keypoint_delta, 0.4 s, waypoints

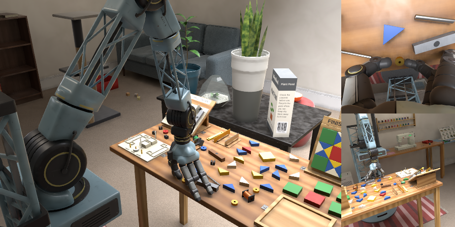R 35 749 1016, 3 100 -3, 57 -4 -82, 30, tips 0 -28 158, 30 119 162, 0 26 160, -30 121 160. Base. Camera 754, -1 41 91, 100 2 0

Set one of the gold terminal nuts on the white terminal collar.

R500501499503500497498500504t500503501i500506494m500497500r500503497 B500500500
